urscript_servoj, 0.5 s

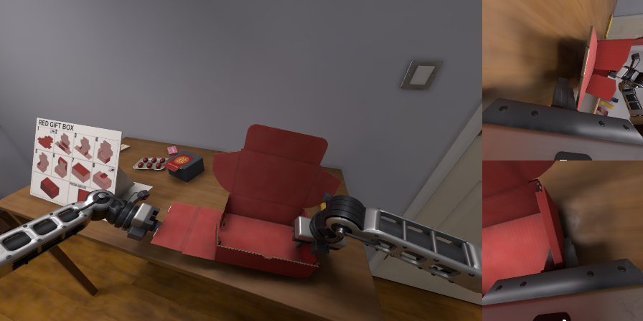R joints 42 52 -61 117 -132 77 69, 429 -187 22, 32 12 -94, -16 -97 -18, 9. L joints 46 50 -60 78 -58 66 -9, 465 172 36, -2 -82 -57, -22 -55 80, 0. Torso joints 379. Base. Head -2 32. Camera 129 -3 494, 85 -3 -53, -4 -100 0
servoj([0.7369, 0.9030, -1.0598, 2.0453, -2.2974, 1.3389, 1.2106]) # right
rq_move(235) # right
servoj([0.8037, 0.8666, -1.0453, 1.3600, -1.0209, 1.1548, -0.1544]) # left
rq_move(255) # left
set_torso([0.379])
set_base([0.000, 0.000, 0.0000])
set_head([-0.0388, 0.5624])

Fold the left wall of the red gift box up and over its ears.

servoj([0.7966, 0.8046, -1.1266, 2.0218, -2.3876, 1.5190, 1.2418]) # right
rq_move(244) # right
servoj([0.8622, 0.8422, -1.0810, 1.5502, -1.1043, 1.0515, 0.0770]) # left
set_base([0.000, 0.000, -0.0002])
